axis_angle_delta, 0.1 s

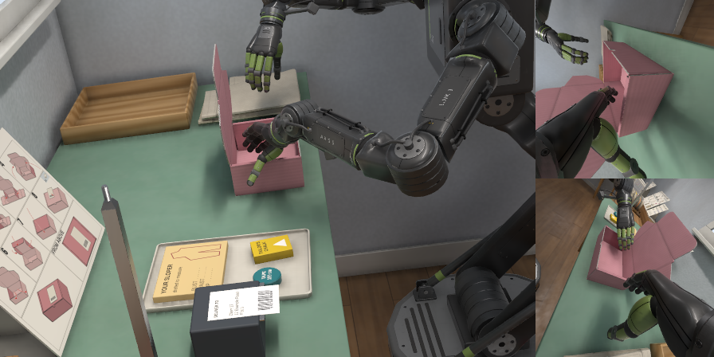R 476 -236 915, 11 3 -99, 34 94 7, 83, tips 15 -2 125, 21 96 126, 4 95 125, -13 96 122, -27 96 106. L 536 104 845, 71 -3 -70, 6 100 2, 96, tips 15 30 112, 21 -130 107, 4 -123 114, -13 -124 111, -29 -119 91. Base. Camera 416 1632 1598, 5 -89 -46, -99 1 -14

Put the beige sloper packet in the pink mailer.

right position: 0.0 0.0 0.0; thumb: 0.0 0.0 0.0; index: 0.0 0.0 0.0; middle: 0.0 -0.1 0.0; ring: 0.0 0.0 0.0; little: 0.0 0.0 0.0
left position: -1.5 -0.2 3.9; rotation: -0.10 0.62 0.78 5.4; thumb: 0.0 0.0 0.0; index: 0.0 0.7 0.5; middle: 0.0 -0.1 0.0; ring: 0.0 0.0 0.0; little: 0.0 -0.2 -0.1
base: 0.0 0.0 0.0
